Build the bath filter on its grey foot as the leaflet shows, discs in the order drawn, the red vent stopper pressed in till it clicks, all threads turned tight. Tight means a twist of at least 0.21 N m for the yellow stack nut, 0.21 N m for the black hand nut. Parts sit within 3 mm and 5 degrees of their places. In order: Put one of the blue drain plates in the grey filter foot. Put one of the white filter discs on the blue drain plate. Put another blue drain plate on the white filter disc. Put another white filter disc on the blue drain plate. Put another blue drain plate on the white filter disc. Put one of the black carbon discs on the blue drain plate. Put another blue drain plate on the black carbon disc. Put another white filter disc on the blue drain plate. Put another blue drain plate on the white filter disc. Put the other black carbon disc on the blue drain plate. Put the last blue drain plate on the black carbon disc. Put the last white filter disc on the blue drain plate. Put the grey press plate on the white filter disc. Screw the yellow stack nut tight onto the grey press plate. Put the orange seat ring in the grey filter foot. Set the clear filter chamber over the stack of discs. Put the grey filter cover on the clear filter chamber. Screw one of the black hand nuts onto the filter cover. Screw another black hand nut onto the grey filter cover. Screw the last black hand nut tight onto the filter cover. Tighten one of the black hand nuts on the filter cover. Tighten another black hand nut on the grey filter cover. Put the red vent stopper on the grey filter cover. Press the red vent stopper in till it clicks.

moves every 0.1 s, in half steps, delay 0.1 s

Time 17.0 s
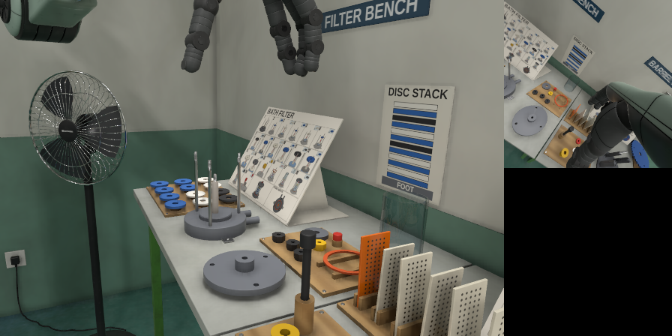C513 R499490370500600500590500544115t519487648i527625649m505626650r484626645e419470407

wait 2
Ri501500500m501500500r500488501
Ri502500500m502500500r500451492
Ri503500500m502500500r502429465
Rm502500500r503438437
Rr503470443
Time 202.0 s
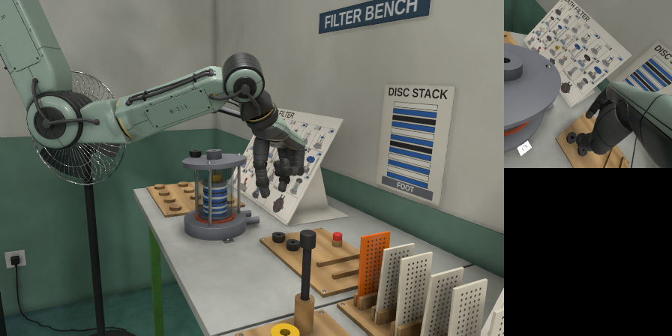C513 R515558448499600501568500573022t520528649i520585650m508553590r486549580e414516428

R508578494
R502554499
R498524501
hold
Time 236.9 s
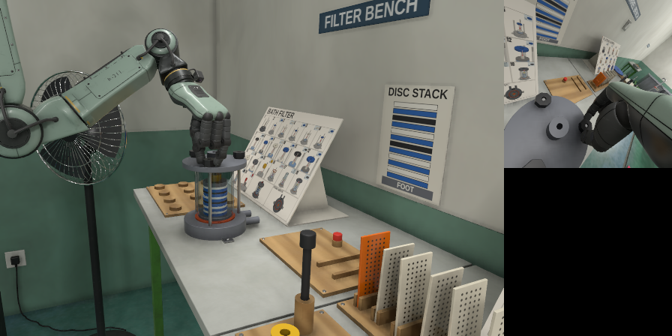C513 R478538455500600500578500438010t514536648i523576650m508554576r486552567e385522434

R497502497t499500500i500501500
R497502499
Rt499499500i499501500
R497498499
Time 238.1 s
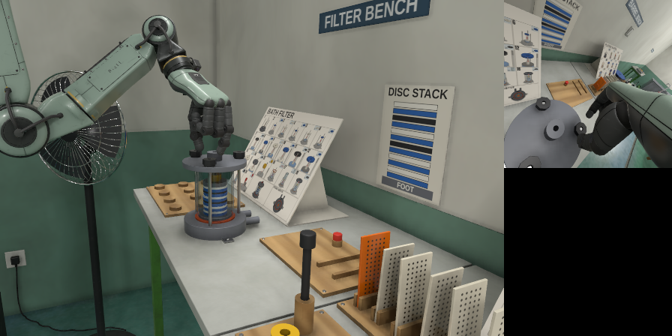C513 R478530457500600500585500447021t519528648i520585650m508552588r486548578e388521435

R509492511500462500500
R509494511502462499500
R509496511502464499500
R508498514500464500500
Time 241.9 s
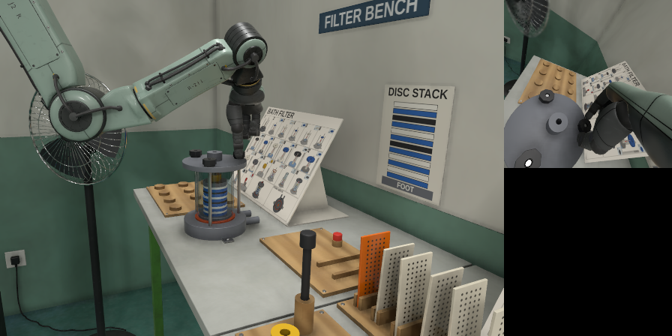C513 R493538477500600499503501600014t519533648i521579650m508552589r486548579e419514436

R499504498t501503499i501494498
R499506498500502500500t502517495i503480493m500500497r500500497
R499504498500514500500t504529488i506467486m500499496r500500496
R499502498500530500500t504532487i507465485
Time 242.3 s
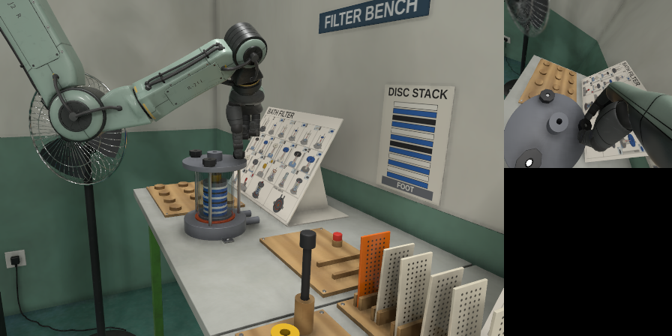C513 R493538477500600500505500600010t519536648i521578650m508552588r486548578e418514436

R499502498500536500500t504534486i507463484m500500496r500500497
R499502498500536500500m500500496r500500497
R499502498500536500500t505533487m500500496r500500497
R499502498500536500500m500500496r500501497
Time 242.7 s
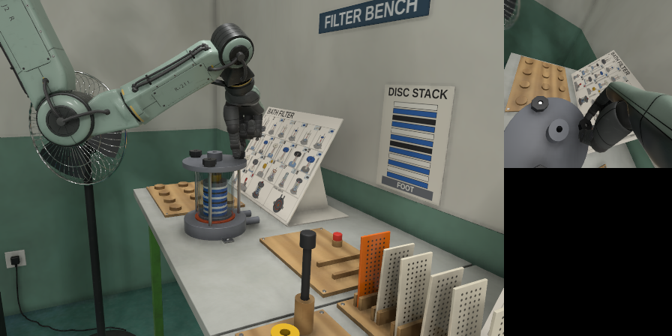C513 R493538477500600500531500595009t518537648i521577650m508552583r486548574e411517435

R499502498500536500500i507464485m500500496r500501497
R499502498499536498500
R499502498499538498500m500501497r500501497
R499502498500538500500
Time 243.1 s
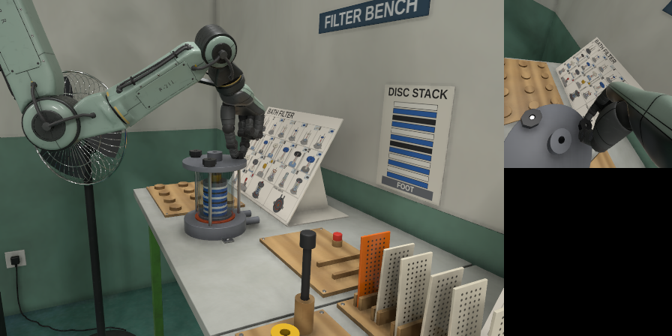C513 R493538477500600500556500583009t519536648i521577650m508552579r486549570e404519435

R501502497500536500500
R501502497498536501500i507464484m500501498r500502498
R499502498498536501500
R499502498500536500500
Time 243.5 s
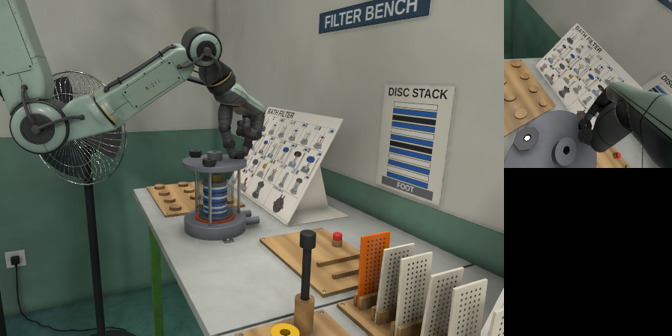C513 R493538477499600500577500564010t519536648i521577650m508553576r486551568e399520435

R499502498499538498500
R498502496499536498500
R498502496500526500500
R499502498498516501500
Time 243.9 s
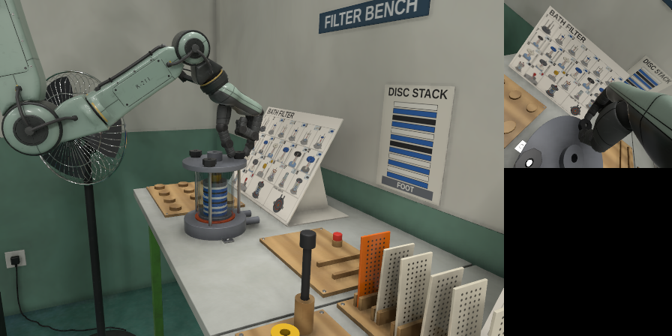C513 R493538477500600500591499542010t518536648i521577650m508554575r486552567e395520436

R500502496498514501500
R499500498500496500500
hold
hold
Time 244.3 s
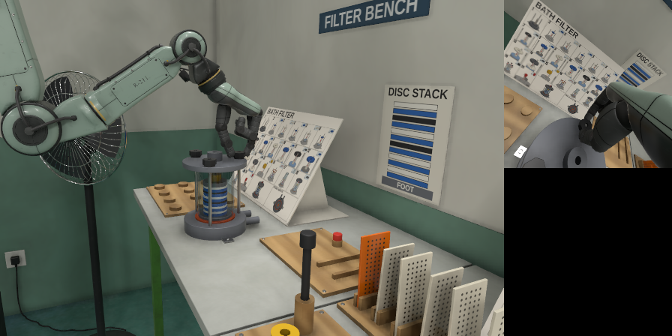C513 R493538477500600500592500540010t519536648i521577650m508554575r486552567e395521436

hold
hold
R500502496500514500500
R500502496500528500500
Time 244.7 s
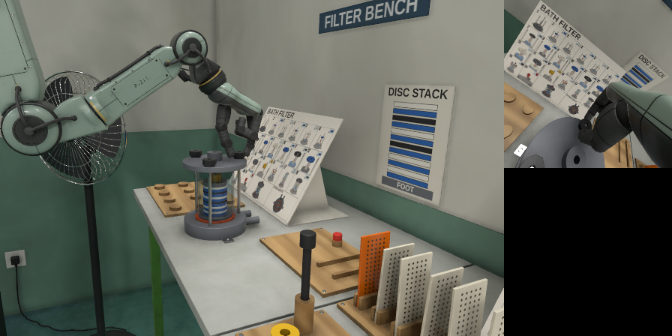C513 R493538477500600501593499536010t519536648i521577650m508554575r486552567e395521436

R498502496500532500500
R498502496500532500500
R500502496498532501500
R500502494498532501500
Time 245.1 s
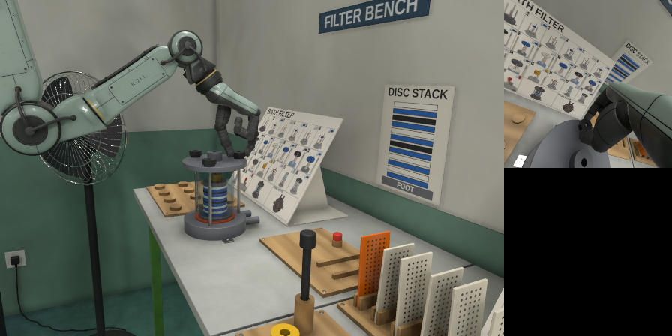C513 R493538477501600501599499513010t517536648i521577650m508554575r486552567e394521437

R498502494500532500500
R498502494500532500500t508534487
R500502494498520501500
hold
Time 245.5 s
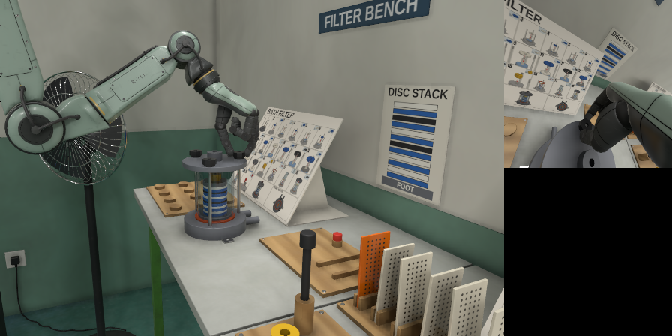C513 R493538477501600501600499493010t517536648i521577650m508554575r486552567e394520438

hold
R498502494499514503500
R498502494501528502500
R498502494500532500500
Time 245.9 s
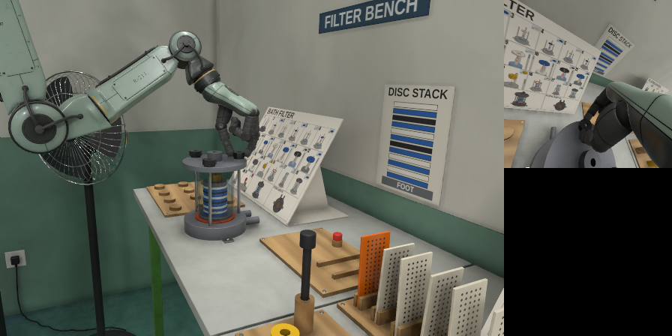C513 R493538477501600501599500483010t517536648i521577650m508554575r486552567e396520440

R498502494498532501500t510534486i506465485
R498502494498534501500
R498502494498534501500
R497502493499534503500
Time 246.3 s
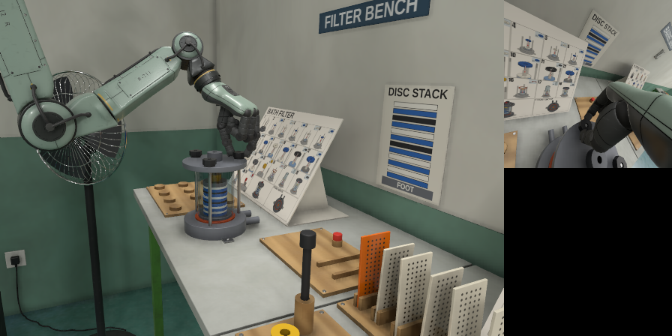C513 R493538477501600500592499461010t516536648i521576650m508554575r486552567e398519443

R497502493499532503500t512534486
R498502494498522501500
hold
hold
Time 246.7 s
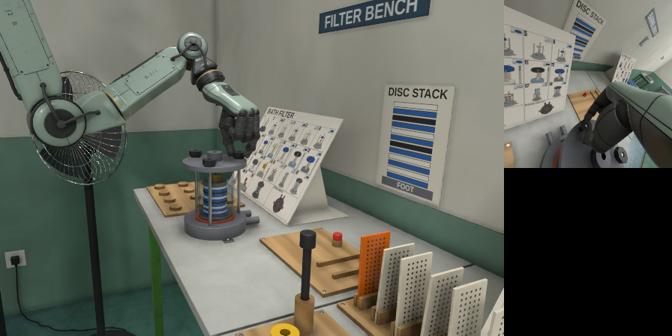C513 R493538477501600500585499448010t515535648i521576650m508554575r486552567e401518445

R495502493501514502500t514535486i506466486
R495502493501526502500
R496502495498530501500
R496502495498530501500
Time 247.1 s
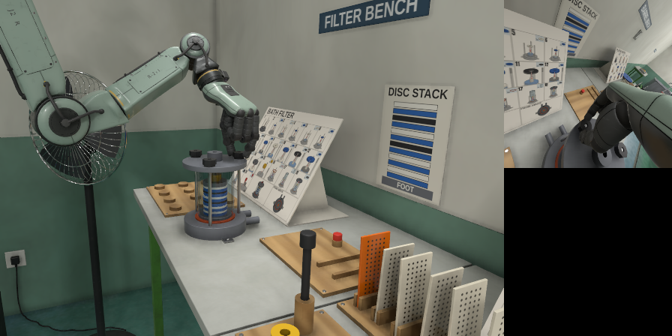C513 R493538477501600500577499437010t516535648i521576650m508554575r486552567e403518447

R496502495499520503500
R496502495499510503500
hold
Rt515536486i506467486
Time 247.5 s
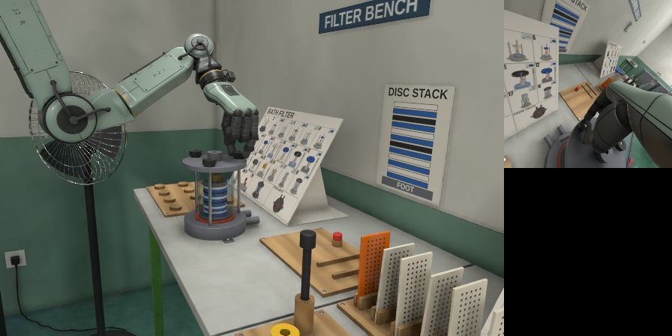C513 R493538477501600500572499431010t516535648i521576650m508554575r486552567e405517449

hold
R496502495501512502500
R496502495501522502500
R496502495500526500500
R497502497499524498500t516536485
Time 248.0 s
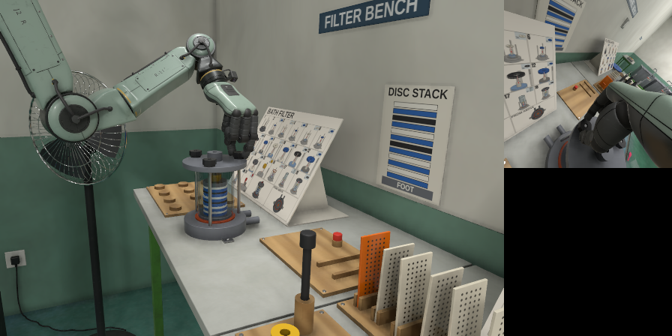C513 R493538477501600501566500425011t516535648i521576650m508554575r486552567e406516450

R497502497500516500500
hold
hold
R497504497t509519495i502483495
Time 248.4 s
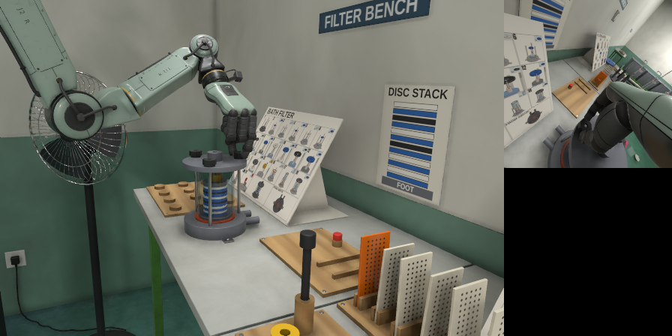C513 R493538477502600501560499420011t515535648i521576650m508554575r486552567e407516451

Rt500501500i500500501
Rt500499500i500501500
R495500498
R495478498499496498500t501500500i500500499
R494458500500486496500t501499500
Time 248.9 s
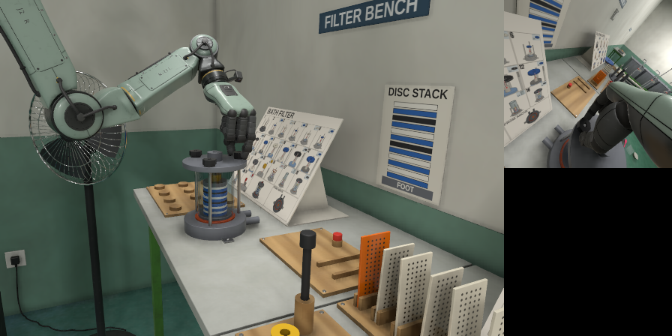C513 R493536476502600500560499420014t515533648i521578650m508554575r486552567e407516451

R490460502499478498500t500495500i499504500m500500501r500500501
R487476501499472503500t502495500i499505500m500499506r500498505
R487486501500466504500t503496500i499505500m500498509r500499506
R487490501499466503500t503499501m500498509r500499506
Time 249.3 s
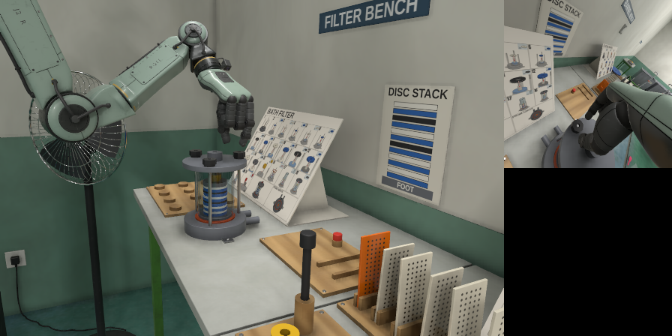C513 R490530477502600501576499435020t517528648i520582650m508552581r486550571e404517449

R487492501500466500500m500500504r500499506
R487494501500464500500m500500503r500499505
R487496499500464500500t501500500m499500503r500498505
R487496501500466500500m499500503
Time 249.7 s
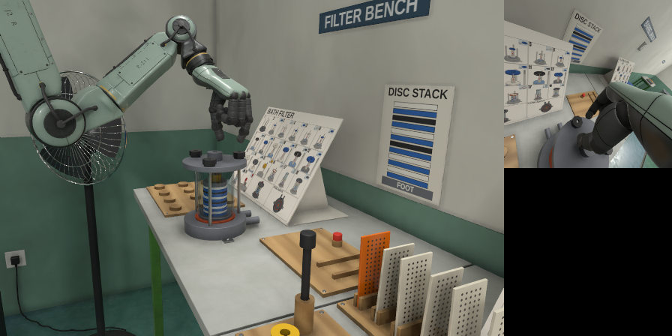C513 R487528477501600500591499458020t519528649i520584650m508551586r486549578e399519444

R486496502500466500500t501500500m500500503
R487498501502466499500m500501502
R487498501502466499500
R486498502500464500500
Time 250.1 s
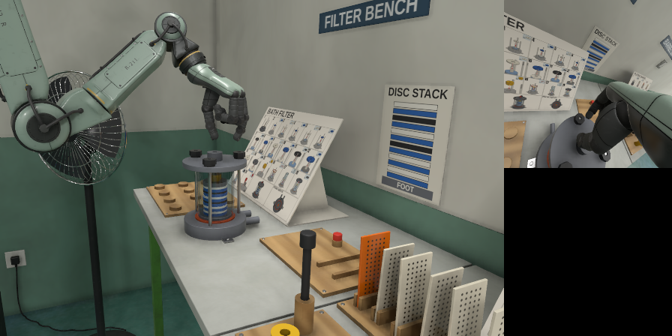C513 R484528478501600501599499483020t519528649i520584650m508552589r486548579e394520440

R487498499500464500500
R487498499500466500500
R487498501500466500500
R487498501501466502500
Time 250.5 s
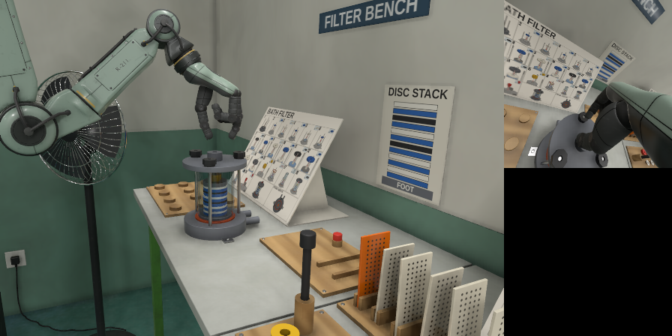C513 R481527478501600500599499511020t519528649i520584650m508552589r486548579e390521436

R487498501501466502500
R486498502500464500500
R486498502500464500500
R487498501500466500500
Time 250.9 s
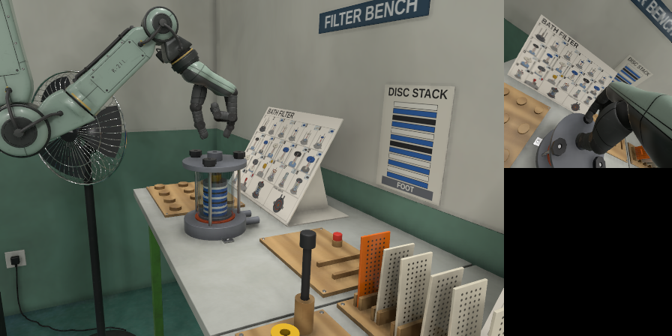C513 R478527478501600500593499538020t519528649i520584650m508552589r486548579e389521435

R487498501500466500500
R487498501501466502500
R487498499501466502500
R487498501500464500500
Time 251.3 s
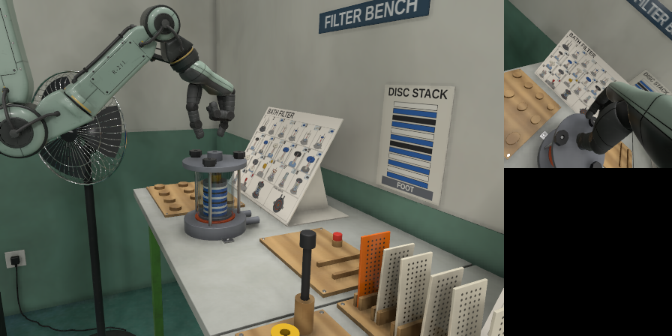C513 R475526478500600500579499561020t519528649i520584650m508552589r486548579e389521434

R487498501500464500500
R487498501501466502500
R487500501501466502500
R487502501501466502500
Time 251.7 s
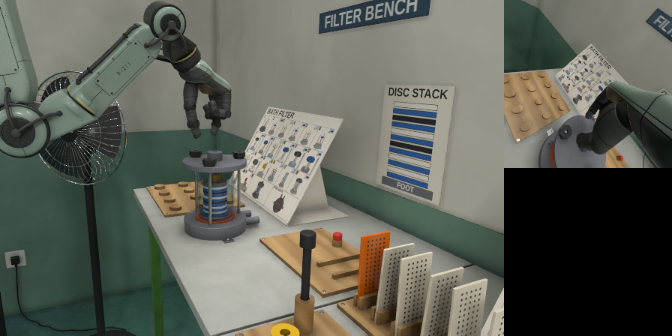C513 R472526479501600501560499580020t519528649i520584650m508552589r486548579e392521434

R487504501501464502500
R487504501500464500500
R487508501498466501500
R486512502498466501500
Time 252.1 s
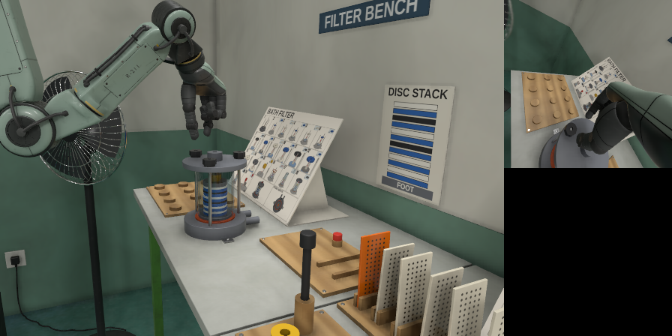C513 R469527479500600500536500593020t519528649i520584650m508552589r486548579e395521434

R486520502501466502500
R489528500501468502500
R493540499500480500500
R496544500500492500500
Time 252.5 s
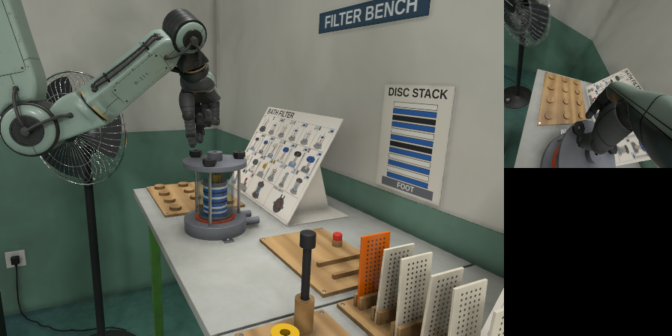C513 R467534479500600500514500599020t519528649i520584650m508552589r486548579e396521434

R498530501
hold
R500500500500500500500
hold
hold
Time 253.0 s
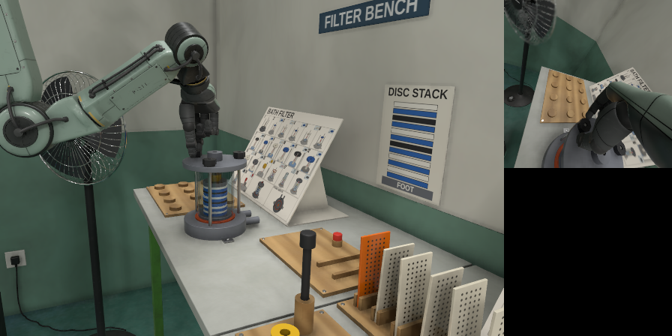C513 R467537479500600500513500599020t519528649i520584650m508552589r486548579e394521433

R497500499500508500500
R497500499500516500500
R498500501500518500500
R498498501500516500500
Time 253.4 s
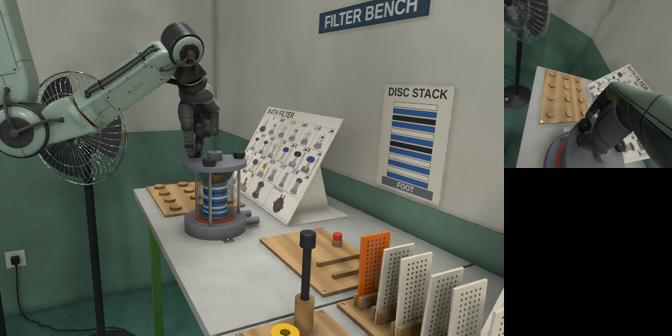C513 R466537479500600500522500597020t519528649i520584650m508552589r486548579e391521433

hold
R500500500499502498500
hold
R500500500500500500500
